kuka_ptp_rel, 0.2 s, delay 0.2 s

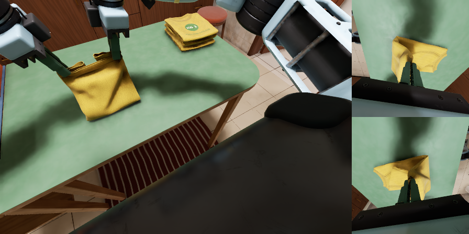R joints 129 22 -81 79 96 -90 -31, 594 -70 150, 8 20 -98, -100 1 -8, 4. L joints 124 20 -72 80 90 -96 -31, 592 63 151, 9 -21 -97, 100 -1 9, 4. Torso joints 329. Base. Head -30 58. Camera 198 -34 395, 46 -27 -85, -50 -87 0

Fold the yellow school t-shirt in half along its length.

R: PTP_REL {A1 0.02, A2 -0.17, A3 -0.03, A4 0.05, A5 -0.05, A6 0.00, A7 0.21}
R: GRIP(5.0)
L: PTP_REL {A1 -0.10, A2 0.23, A3 0.05, A4 0.32, A5 0.01, A6 0.06, A7 0.08}
L: GRIP(4.4)
SET_base({forward 30.6, left -1.2, turn_left -0.08})
